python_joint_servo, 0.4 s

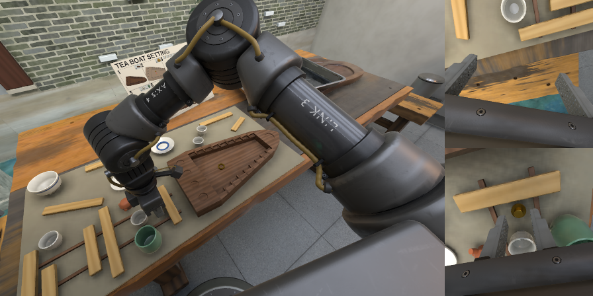R joints 113 -16 -117 99 -54 17 99, 406 81 52, 0 0 -100, -96 -28 0, 32. L joints 139 61 -136 125 -77 16 -136, 400 430 144, 0 0 -100, -98 21 0, 110. Torso joints 628. Base. Head -19 46. Camera 126 -25 544, 66 -22 -72, -32 -95 0
right.servo_j([1.964, -0.285, -2.039, 1.721, -0.946, 0.294, 1.723])
right.gripper.move(0.032)
left.servo_j([2.421, 1.070, -2.374, 2.180, -1.337, 0.288, -2.365])
left.gripper.move(0.110)
torso.move(0.628)
base.move(0.000, 0.000, 0.000)
head.move(-0.323, 0.808)

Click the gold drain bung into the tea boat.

right.servo_j([1.910, -0.300, -2.065, 1.699, -0.943, 0.251, 1.712])
left.servo_j([2.420, 1.067, -2.371, 2.183, -1.336, 0.289, -2.351])
base.move(0.000, 0.000, 0.001)
head.move(-0.324, 0.808)
